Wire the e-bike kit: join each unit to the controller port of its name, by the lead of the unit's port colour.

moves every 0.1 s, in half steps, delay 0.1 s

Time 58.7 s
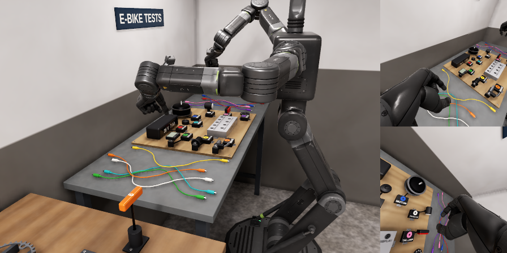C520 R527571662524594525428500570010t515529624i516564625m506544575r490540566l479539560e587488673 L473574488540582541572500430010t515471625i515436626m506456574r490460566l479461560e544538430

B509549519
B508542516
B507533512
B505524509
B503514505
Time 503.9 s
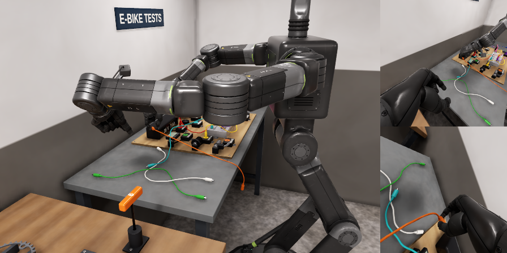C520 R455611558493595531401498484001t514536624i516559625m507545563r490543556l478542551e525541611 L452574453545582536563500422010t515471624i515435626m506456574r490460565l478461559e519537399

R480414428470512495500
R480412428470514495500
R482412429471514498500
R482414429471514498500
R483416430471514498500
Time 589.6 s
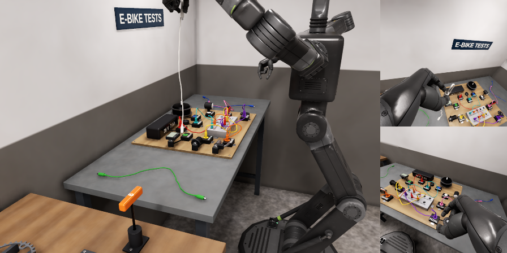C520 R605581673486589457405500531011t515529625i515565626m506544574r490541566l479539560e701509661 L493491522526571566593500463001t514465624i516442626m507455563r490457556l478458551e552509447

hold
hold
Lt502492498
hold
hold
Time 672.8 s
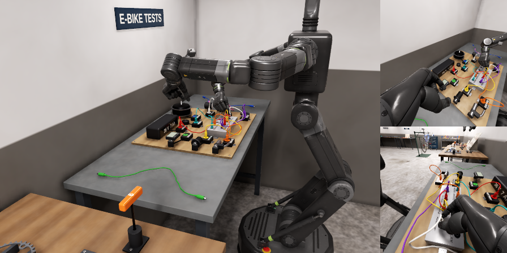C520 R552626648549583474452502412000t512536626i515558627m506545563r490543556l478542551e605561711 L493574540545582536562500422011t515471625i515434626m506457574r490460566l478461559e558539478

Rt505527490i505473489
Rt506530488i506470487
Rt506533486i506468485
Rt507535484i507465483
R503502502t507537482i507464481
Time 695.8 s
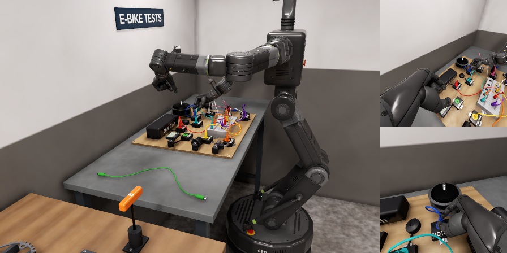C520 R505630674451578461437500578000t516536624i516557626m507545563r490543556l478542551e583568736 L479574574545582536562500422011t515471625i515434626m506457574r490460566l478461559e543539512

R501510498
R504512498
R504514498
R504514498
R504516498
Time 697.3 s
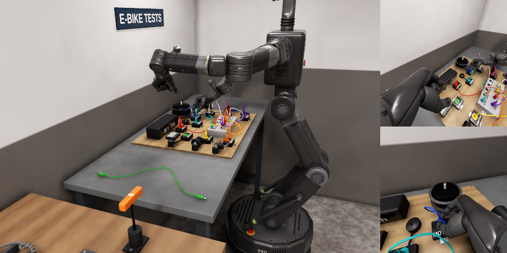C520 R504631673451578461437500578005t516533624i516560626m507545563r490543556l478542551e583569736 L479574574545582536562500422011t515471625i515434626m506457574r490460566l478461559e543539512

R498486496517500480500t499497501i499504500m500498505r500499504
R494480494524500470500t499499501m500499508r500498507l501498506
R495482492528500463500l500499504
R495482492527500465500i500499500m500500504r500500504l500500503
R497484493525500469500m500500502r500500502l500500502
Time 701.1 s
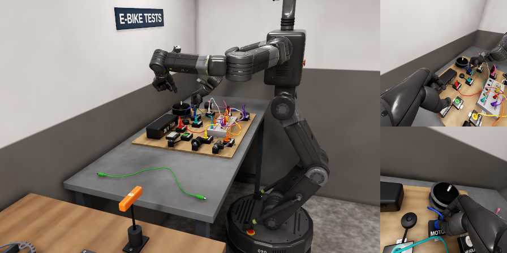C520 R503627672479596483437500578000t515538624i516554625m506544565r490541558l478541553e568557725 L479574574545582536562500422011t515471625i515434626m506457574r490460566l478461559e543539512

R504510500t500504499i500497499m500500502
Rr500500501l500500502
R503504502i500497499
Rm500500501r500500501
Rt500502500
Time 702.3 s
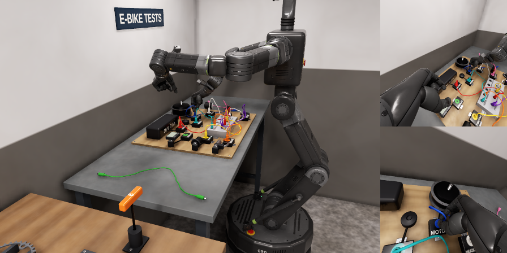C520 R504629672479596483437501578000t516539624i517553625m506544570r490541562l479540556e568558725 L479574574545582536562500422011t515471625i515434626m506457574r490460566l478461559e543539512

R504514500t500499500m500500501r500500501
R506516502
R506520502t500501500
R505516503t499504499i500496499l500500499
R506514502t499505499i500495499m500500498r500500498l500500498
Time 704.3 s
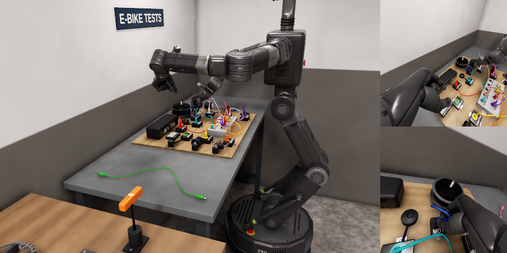C520 R504633671479596483437501578000t516537624i516556626m506544572r490541564l478540558e569561724 L479574574545582536562500422011t515471625i515434626m506457574r490460566l478461559e543539512

R507492504i498507500m500500502
R509482504i499504500
R511474505t500499500i500501500l501499500e499482509
R511470505
R509474504
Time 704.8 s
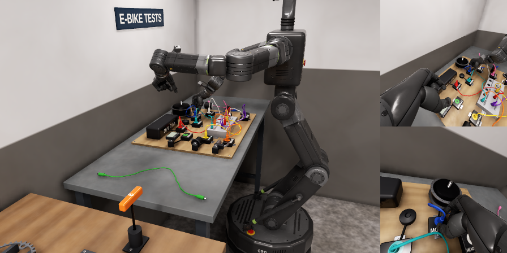C520 R506630672479596483437501578008t515531624i515564626m506544575r490541566l479539559e569558726 L479574574545582536562500422011t515471625i515434626m506457574r490460566l478461559e543539512

hold
hold
hold
R499498502
R496498502
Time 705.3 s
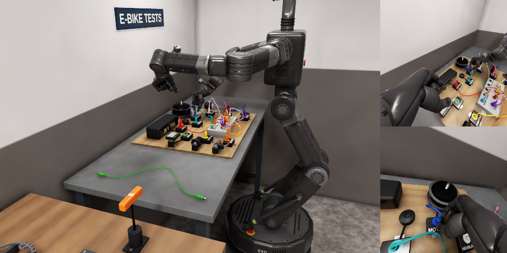C520 R506627673480596483437501578008t515531624i515563626m506544575r490541566l479539559e569557727 L479574574545582536562500422011t515471625i515434626m506457574r490460566l478461559e543539512

R496498502
hold
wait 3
R503498499t500505500i500495500
R501496498
Rt500505500i501494500
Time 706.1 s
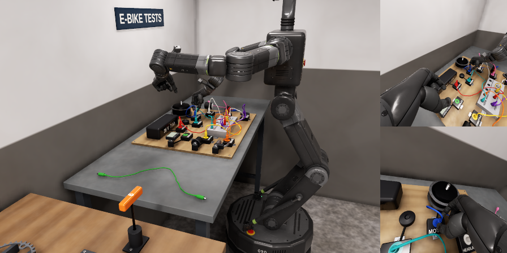C520 R505627673480596483437501578005t515533625i515561626m506544575r490541566l479539559e569557726 L479574574545582536562500422011t515471625i515434626m506457574r490460566l478461559e543539512

Rt500503499i501497499m500500499
Rt500507498i501492498m500500498r500500499l500501499
Rt500501500i500498500m500499500r500499500l500501500
Rt500505499i500494499m500500499r500500499l500500499
Rt501511497i502489496m500500497r500500497l500500497
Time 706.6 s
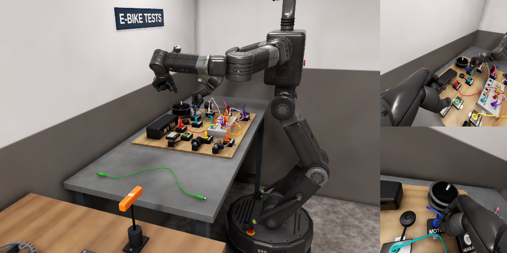C520 R505627672480596483437501578000t515537624i516556625m506543574r490540565l479540559e569557726 L479574574545582536562500422011t515471625i515434626m506457574r490460566l478461559e543539512

Rt501514496i502486495m500500497
Rt501511496i502489496m500500497r500500497l501501497
R504502500t500508497i501491497m500500497r500500497l501501498
R504506500t500506498i501493498m500500497l501501498
R504508500t500505499i501495499m500500497r500500497l500500498
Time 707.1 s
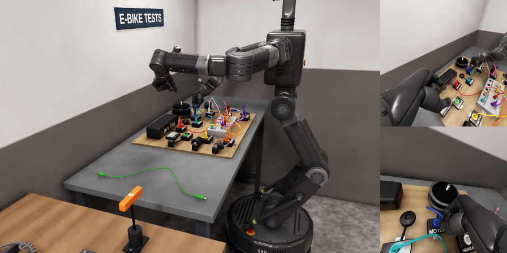C520 R505627672479596483437500578000t515538624i516555625m506544569r490540561l479540555e569558726 L479574574545582536562500422011t515471625i515434626m506457574r490460566l478461559e543539512

R504510500t500504499i501496499m500500497r500501498l500500499
R503510502500500500500t500503499i501497499m500500499r500501500
Ri500497499m500500501l500500502
Rt500503499m500500503r500500502
Ri500498499m500500503r500500502l500499502
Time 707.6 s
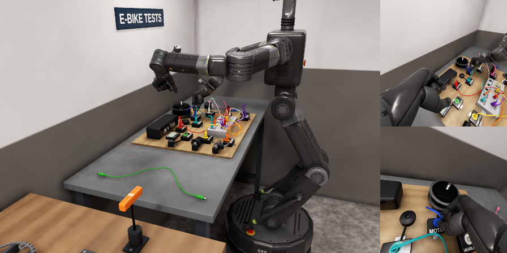C520 R505628672479596483437500578000t515537624i516555626m506544567r490541560l479540554e569558726 L479574574545582536562500422011t515471625i515434626m506457574r490460566l478461559e543539512

Rm500500503r500500502l501499502
Rr500500502
Rt500505499i500496499
R504506500t501508498i501493498m500500499r500500499l500501499
R504510500t501509498i501492498m500500497r500500497l500501498
R504514500t501507498i501494498l500500498
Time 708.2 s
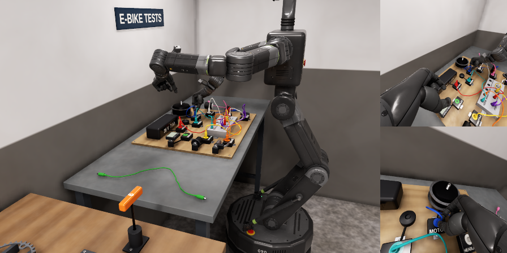C520 R505628672479596483437500578000t515537624i516554625m506544569r490541561l479540556e569558726 L479574574545582536562500422011t515471625i515434626m506457574r490460566l478461559e543539512

R507518500t501506499i501496499m500500497r499501498l500500498
R507520500t500505499m500500499l500500499
R507524500t500505499i500498500m500500501r500500501l500500501
R507528500m500500502
R507530500m500500502r500499502l501500502
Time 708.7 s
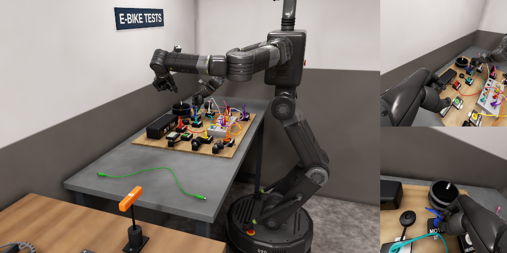C520 R505629672477596483438499578000t515535625i517552625m506544568r490541561l478540555e570559726 L479574574545582536562500422011t515471625i515434626m506457574r490460566l478461559e543539512

R507532500m500500502r500500502
Rt501506498m500500502r500500502l500500502
Ri500501500
Rm500500501
Rm500500501r500500501
hold
Rm500500501
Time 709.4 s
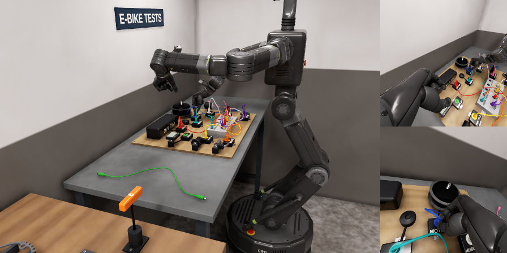C520 R505629672477596483438499578000t515534625i517551624m506544572r490541564l478540557e570559726 L479574574545582536562500422011t515471625i515434626m506457574r490460566l478461559e543539512

hold
R507524500t500504499i499504501m500500501r500499501l501499501
R507518500t500500499i498508501m500500502l500500501
R506512499t500497499i498511501r500500502l500500502e496498495
R504506500t500496499i498511501r500500502
R503496499t500496500i499509501m500500501
R502484501t500498500
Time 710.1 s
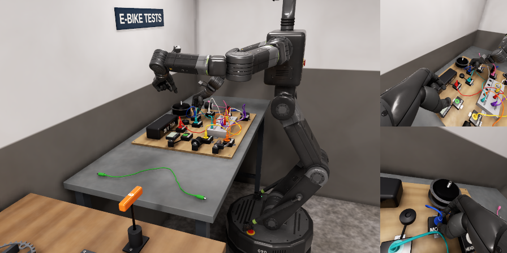C520 R505630672479596483437500578008t515531624i515563625m507544574r490540566l478540560e569559726 L479574574545582536562500422011t515471625i515434626m506457574r490460566l478461559e543539512

R502486501i500501500
R502492501i500499500
R502496501i500498500
hold
hold
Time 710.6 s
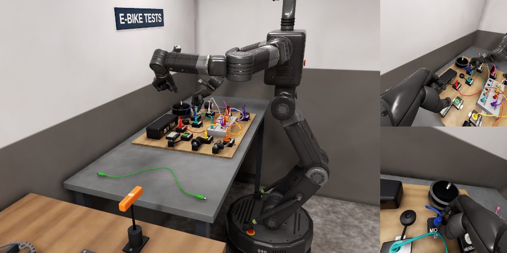C520 R505628672479596483437500578009t515530624i515563625m507544574r490540566l478540560e569558726 L479574574545582536562500422011t515471625i515434626m506457574r490460566l478461559e543539512

hold
hold
R496500500
R491504496
R491508496
R498510499
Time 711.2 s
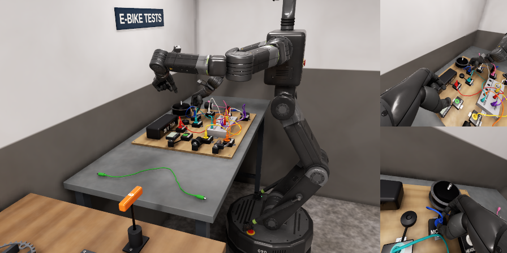C520 R504629671479596483437500578009t515530624i515563625m507544574r490540566l478540560e568559725 L479574574545582536562500422011t515471625i515434626m506457574r490460566l478461559e543539512

R502508501
hold
hold
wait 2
Rt500504500i500495500
hold
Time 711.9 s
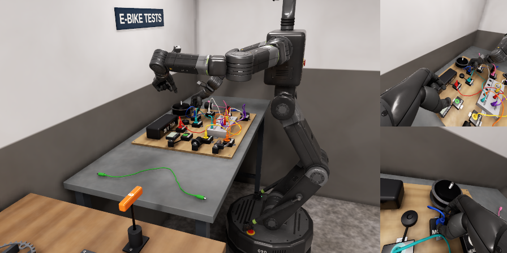C520 R504631671479596483437500578008t515531624i515562626m507544574r490540566l478540560e569560724 L479574574545582536562500422011t515471625i515434626m506457574r490460566l478461559e543539512

Rt500504500i500495500
Rt500504500i501494500
Ri500499500
Rt501509497i502489496m500500499r500500499l501500499
Rt502519493i504479491m500500497r500500497l501500497
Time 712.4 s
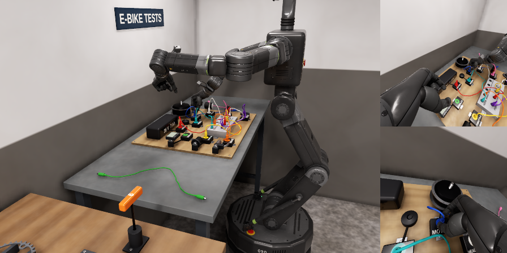C520 R504630671479596483437500578002t515535624i516558626m507544574r490540566l478540559e569559724 L479574574545582536562500422011t515471625i515434626m506457574r490460566l478461559e543539512

Rt503527488i505472486
Ri504472486m500500497r500500497
R502496501t505527488i503471485m500500497r500500497l500500498
Rm500500497l500500498
Rm500500497r500500497l500501498
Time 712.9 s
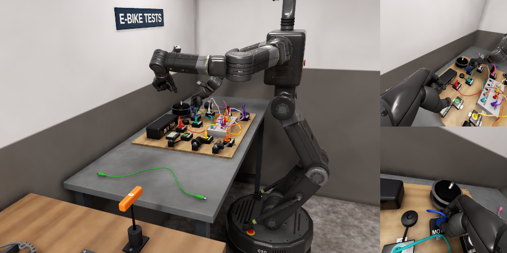C520 R503630671479596483437500578000t513537623i517556625m507544569r490540561l479540555e569559724 L479574574545582536562500422011t515471625i515434626m506457574r490460566l478461559e543539512

Ri505472486m500500497r500500497l501501498
hold
Rt508527488m500500497r500501497l500501498
hold
Rm500500497l500500498
Rm500501498r499501499l500501498
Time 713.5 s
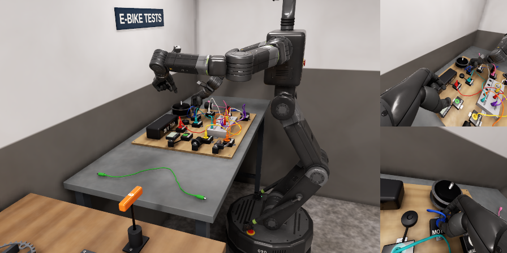C520 R503630671479596483437500578000t513537623i517556625m507544565r491541557l479541552e569559724 L479574574545582536562500422011t515471625i515434626m506457574r490460566l478461559e543539512

hold
hold
Rt504514495i502485494
Rt499500500i500499500m500499500r501500500l500499501
Rt500499500i500501500
Rt500499500i500501500
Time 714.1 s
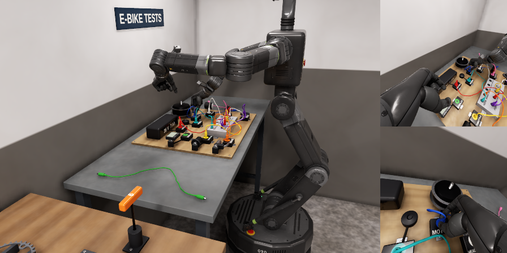C520 R503630671479596483437500578001t513535624i516557626m507545563r490542556l478542551e569559724 L479574574545582536562500422011t515471625i515434626m506457574r490460566l478461559e543539512

R503498502t501499500i500502500
Rt501498500i500502500
Rt501498499i500503499
hold
Rt500499500m500500505r500498503l501498502
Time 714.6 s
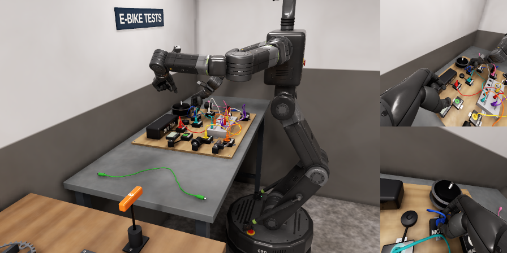C520 R504630672479596483437500578005t513532623i516560625m507544563r491542557l478541552e569559724 L479574574545582536562500422011t515471625i515434626m506457574r490460566l478461559e543539512

Rt501500501i499501500m500499504r499499506l501498503
Rt501500501m500500508l501499506
Rr499500503
Rr500500502l500500503
R503498502m499500502r500500502l500500502
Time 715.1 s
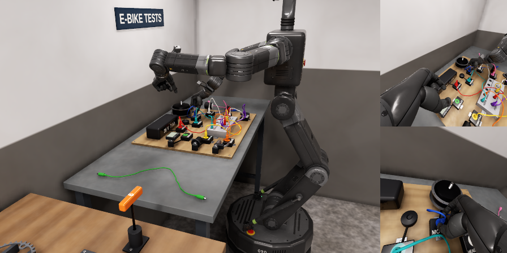C520 R504630672479596483437500578006t514532624i515562625m507544572r490540563l479540557e569559724 L479574574545582536562500422011t515471625i515434626m506457574r490460566l478461559e543539512

Rt501500500m499500502r500500502
Rr500500502
Rr500500502l500500501
Rm500500501
hold
hold
R506496502
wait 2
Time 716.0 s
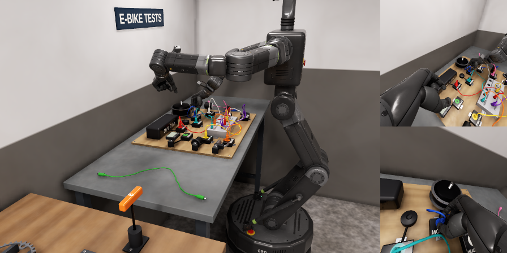C520 R504630672479596483437500578006t515532624i515562625m506543574r490540566l479539560e569559725 L479574574545582536562500422011t515471625i515434626m506457574r490460566l478461559e543539512

R503498502
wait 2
Rt500504500i500497500
hold
Rt500504500i500496500
Rt500499500i499500500
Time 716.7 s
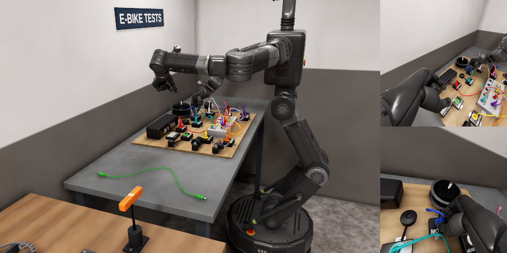C520 R504630672479596483437500578003t515534624i516560625m506543574r490540566l479539560e569559725 L479574574545582536562500422011t515471625i515434626m506457574r490460566l478461559e543539512

Rt501513495i502487495m500500498r500500499l500500499
Rt503527488i505474488m500500497r500500497l500500497
Rt504536481i507466480m500500497l501500497
Ri507467481m500500497r500500497
Rt505534482i507467481m500500497r500500497l501501498
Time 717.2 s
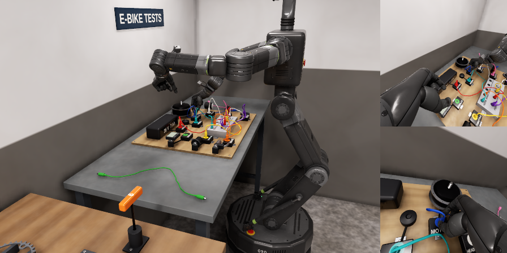C520 R504630672479596483437500578000t515537623i516558625m506544571r490540563l479539557e569559725 L479574574545582536562500422011t515471625i515434626m506457574r490460566l478461559e543539512

Rt505533483m500500497l501500498
Rm500500497r500500497l500500498
Rm500500497l500500498
Rm500500497r500501497l500500498
hold
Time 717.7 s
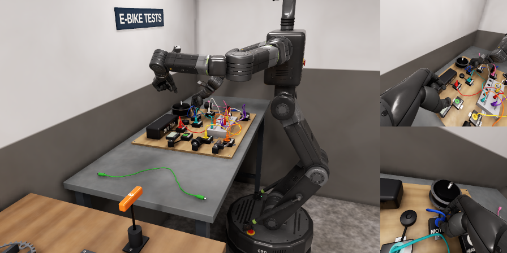C520 R504630672479596483437500578000t515537623i516558624m506544566r490541559l479540553e569559725 L479574574545582536562500422011t515471625i515434626m506457574r490460566l478461559e543539512

Rm500500497r500501498l500501498
hold
hold
Rt506533482m500501499r499501499l500501499
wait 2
R502500501t506533483r500501499
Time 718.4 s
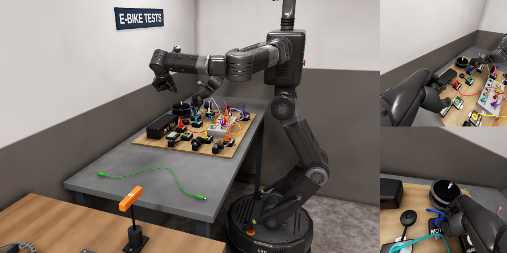C520 R504630672479596483437500578000t515538623i516558625m506545563r490542556l478542551e569559725 L479574574545582536562500422011t515471625i515434626m506457574r490460566l478461559e543539512

R502504501
R504508500
R504512500
R503516502
R503518502
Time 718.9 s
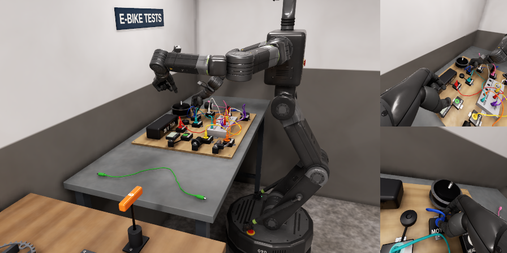C520 R504631672478596483437500578000t516538623i516558624m506545563r490543556l478542551e569560725 L479574574545582536562500422011t515471625i515434626m506457574r490460566l478461559e543539512

R505520503
R506524502
Re499506494
hold
R506514502
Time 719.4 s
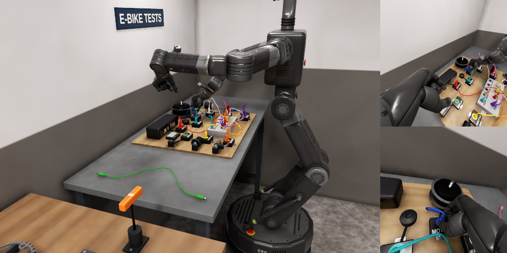C520 R504632672478596483437500578000t516538623i516558624m506545563r490543556l478542551e569560724 L479574574545582536562500422011t515471625i515434626m506457574r490460566l478461559e543539512

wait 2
R504508500
R504502500
R503498502
R503492502
hold
